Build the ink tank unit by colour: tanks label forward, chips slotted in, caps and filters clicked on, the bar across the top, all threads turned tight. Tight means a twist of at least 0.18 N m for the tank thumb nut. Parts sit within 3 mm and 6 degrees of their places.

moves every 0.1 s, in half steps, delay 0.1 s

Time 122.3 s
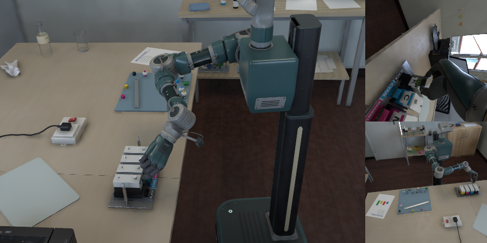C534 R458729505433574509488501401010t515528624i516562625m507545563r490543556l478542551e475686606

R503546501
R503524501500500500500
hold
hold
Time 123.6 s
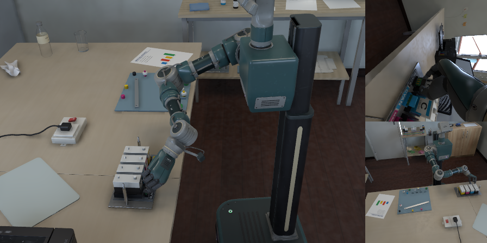C534 R458740505432572509488501401010t515528624i516562625m507545563r490543556l478542551e478695606

R503510501
R502508499
R502504499
hold
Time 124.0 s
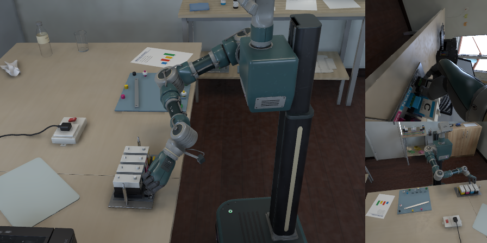C534 R458742505432572509488501401010t515528624i516562625m507545563r490543556l478542551e479696606

hold
Rt501505499i500495499
Rt501500500i500499500
Rt500499500i500501500
Rt500498500i500501500
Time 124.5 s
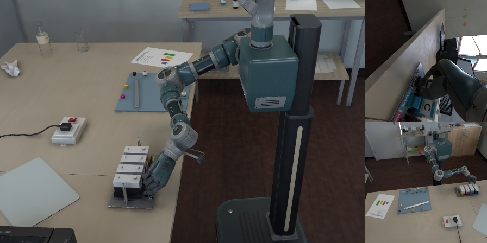C534 R458742505432572509488501401012t515527624i515563626m507545563r490543556l478542551e479696606

Rt500498500i500502500
Rt500497500i500503500
hold
Rt500499500i500504500m500499505r500498504l500499501
Ri500504500m500498507r500499503l501498505
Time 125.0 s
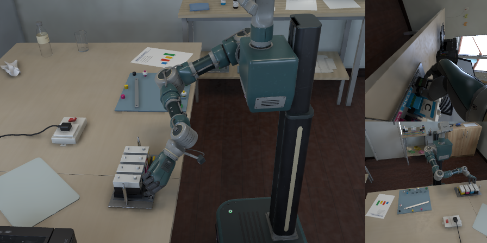C534 R458742505432573509488501401017t514524624i515567626m507545563r490543556l478542551e479696606

Rm500498508r500498507l500499504
R501486502i499500500m500500506r500499504l500499503
R501462502i500499500m500501504r500500504l500500502
R497434515499504498500i500499500m500500502r500500502
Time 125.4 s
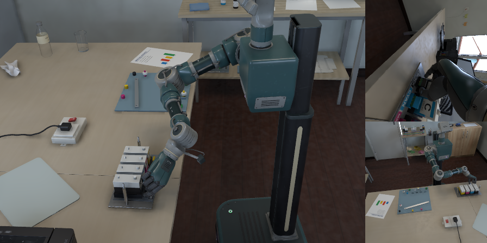C534 R458740505432572509488501401017t514524624i515570626m507543572r490541562l478540556e478694606

R492414542500510496500m499500502r500500502l501500502
R484412573500514491500r500500502e480450558
R479430600499520489500r500500502l500500502e485458582
R474454616498524488500m500501500r500499501
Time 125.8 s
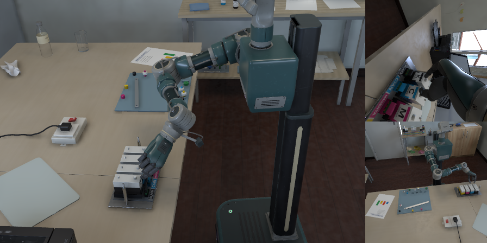C534 R455723516436575513481501402017t514524624i515570626m506543574r490541565l479540558e475686617

R472470624497526486500l500500501
R470482625497526486500
R472490624497526486500
R472496624497526486500e532490608
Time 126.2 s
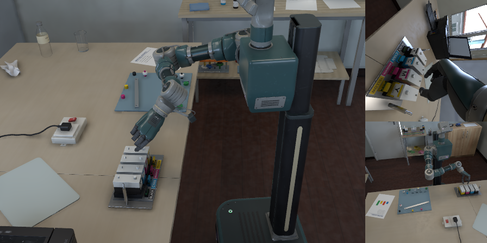C534 R450718543447582521464500407018t514524624i515570626m506544574r490540566l478540559e478684640

R472498624495526487500e541490608
R472498624493528488500e548488604
R472498624492528486500
R470498625493526488500
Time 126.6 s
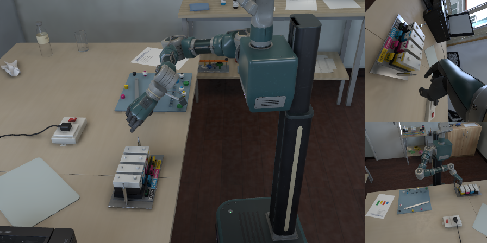C534 R444718570460588526446500416018t514524624i515570626m506544574r490540566l478540559e488682662

R471500627493526488500
R473500626491526489500
R472498624491526489500
R470498625490526490500e572476565
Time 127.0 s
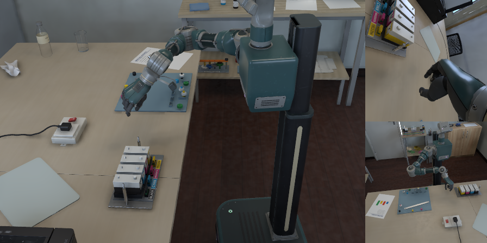C534 R439718594471592526433500426018t514524624i515570626m506544574r490540566l478540559e499680676

R470498625490526490500
R471498627491526492500
R471498627489526493500
R472498629489526493500
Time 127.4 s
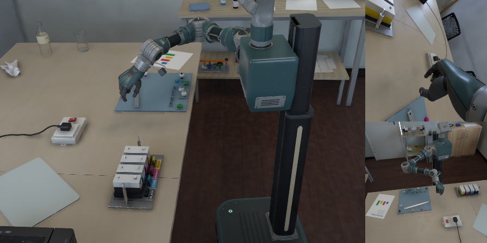C534 R434718621483596523420501440018t514524624i515570626m506544574r490540566l478540559e513676688

R472498629489526493500
R471500627487526494500
R471502627487526494500
R472506629487526494500
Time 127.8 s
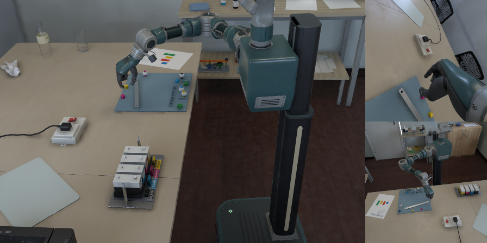C534 R428718648492598516410500456018t514524624i515570626m506544574r490540566l478540559e524673693

R474512628488526495500e513492506
R474526623487524498500
R475538618487524498500
R480558599489520497500t501500501
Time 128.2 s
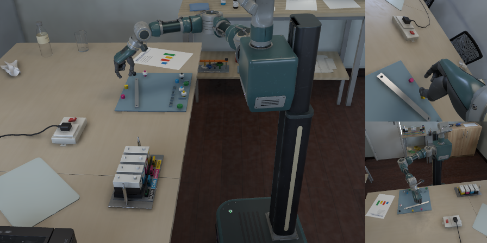C534 R422721675498600507404500473018t514524624i515570626m506544574r490540566l478540559e527672695

R485572571493516500500
R492574542
R498560517500504500500
R502536503
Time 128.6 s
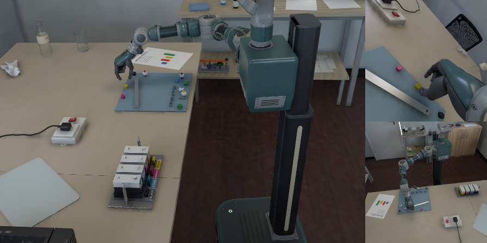C534 R419737692500600500401500484018t515524625i515570626m506544574r490540566l478540559e524678693

R503514498
hold
hold
hold
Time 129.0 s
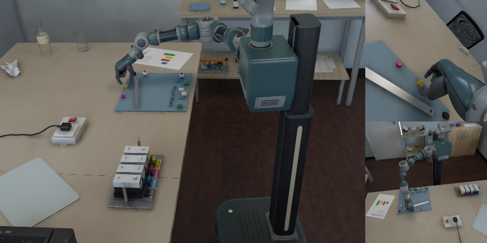C534 R419740692500600501401501484018t515524625i515570626m506544574r490540566l478540559e524678693

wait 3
R502504496
R504514495
R504520495
R503520498t500504500i500497500
R502514499t500506500i500494500
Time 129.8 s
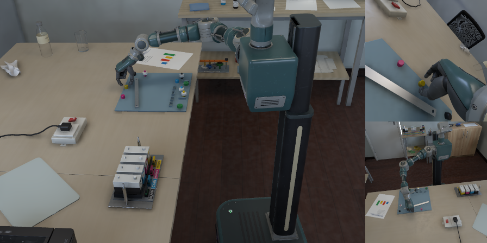C534 R419743692501600501401501484018t515524625i515570626m506544574r490540566l478540559e523679692

R502508499t500506500
Rt500506500i500494500
Rt499505500i500494500
Rt500505500i501494500
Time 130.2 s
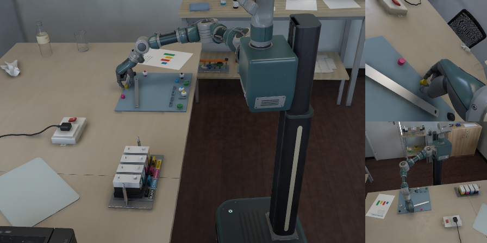C534 R419746692500600501401501484008t515530625i515564626m506544574r490540566l478540559e523680692

Rt500504498i500495498
Rt501511496i501489496m500500498r500500498l501500499
R502494496t502517494i503484494m500500497r500500497l501500497
R502476496t502518494i503484494m500500497r500500497
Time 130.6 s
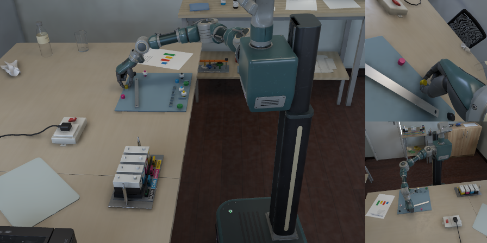C534 R419746692501600501401501484005t515532624i515561625m506544573r490540565l479540558e523680692

R504450491t502518494i503483494m500500497r500500497l501500498
R507422473m500500497r500500497l500500498
R513406451500498500500m500500497r500500497l500500498
R520410422500496500500m500500497r500500497l500500498e518468511
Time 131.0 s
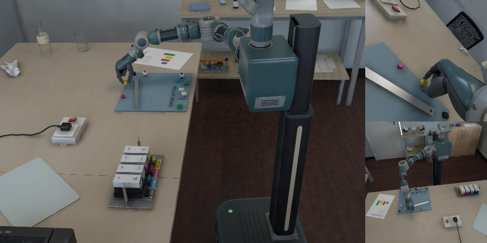C534 R420734688500600501401500484004t515533624i516561625m506544569r490540561l479540555e526675694

R525428398500494500500
R529448382500494500500m500500497r500501497l500501498
R531462376499494498500
R533474375499494498500m500500497l500501498
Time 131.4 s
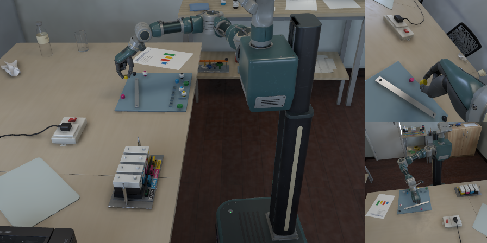C534 R424721670500600501402500481004t515533624i516561625m506544567r490540558l479540553e528672695

R532484374500492500500
R532492371500492500500m500501498r499501499l500501499
R532494371500494500500e462508482
R532496371500494500500e456504479
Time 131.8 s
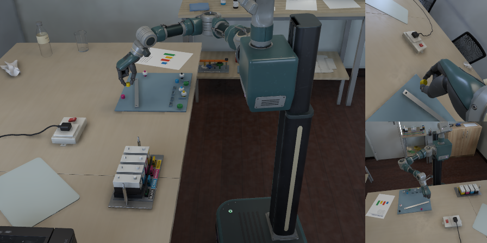C534 R430717644500600502403500477005t515533624i516561625m506545563r490541557l478541551e524673694

R532498371500492500500r500502499
R533500373499492498500
R533500373499494498500
R532498374500494500500
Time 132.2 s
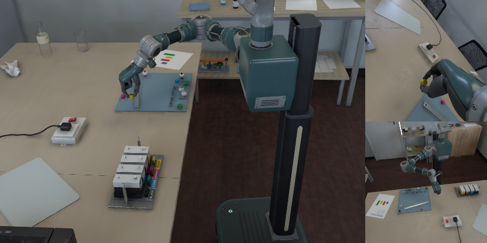C534 R437717614500600502404500472005t515533624i516561625m506545563r490543556l478542551e509676685

R531498372498492501500
R531500372498492501500e428514431
R533500373500494500500
R532498374500494500500t503517495
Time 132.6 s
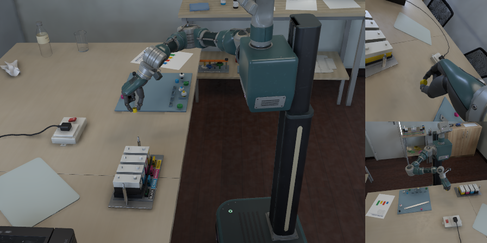C534 R443717587499600501406500467005t515533624i516561625m506545563r490543556l478542551e494680670

R532498374500494500500
R532500374500494500500e441508396
R531502376500494500500e448504394
R527508390501494502500e462508404
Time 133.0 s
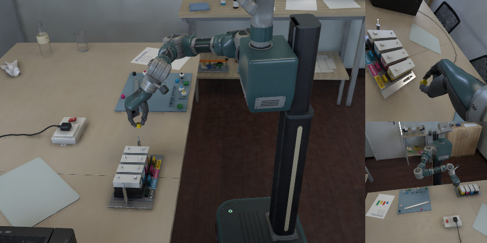C534 R449717560500600501407500463005t516533624i516561625m506545563r490543556l478542551e481682648

R523516411e474512423
R516526447498498501500
R507530480
R502522496
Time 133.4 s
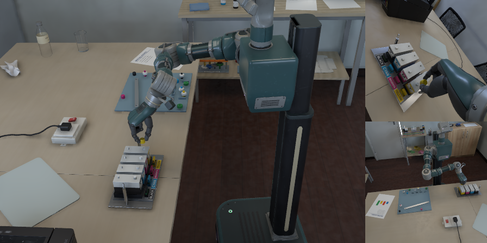C534 R453721545499600501408499461005t516533624i516561625m506545563r490543556l478542551e477685637

R502508499
hold
hold
hold
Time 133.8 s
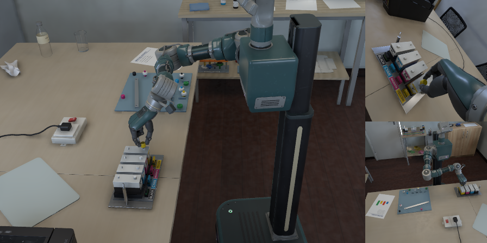C534 R453723545499600501408499461005t516533624i516561625m506545563r490543556l478542551e478686637

hold
R502500499
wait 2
R502502499503500501500
R502506499505498501500
R503508498505498501500
R503510498
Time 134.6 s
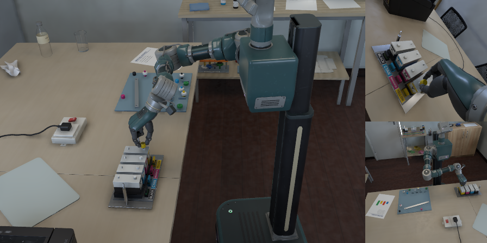C534 R453724545498600503408500460005t516533624i516561625m506545563r490543556l478542551e477686637

R503510498
R502510499
R502510499
R502508499
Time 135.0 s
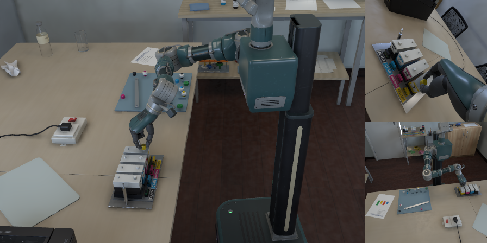C534 R453726545498600504408500460005t516533624i516561625m506545563r490543556l478542551e478687637

R502504499
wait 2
Rt501509497i501491497
Rt499500500i500499500
Rt500499500i500501500
Rt500499500i500501500
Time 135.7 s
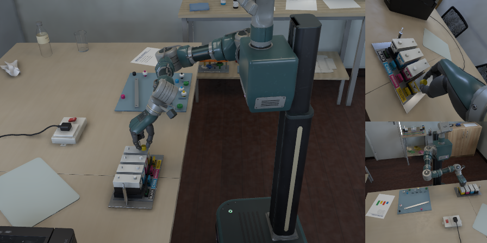C534 R453727545498600504408500460008t516531625i516563626m506545563r490543556l478542551e478687637

Rt500498500i500502500
Rt500497500i500502500
Rt500497500i500503500
R501500497m500500502r500499502l500499501
Rt499499500i499501500m500498506r500498506l500500503
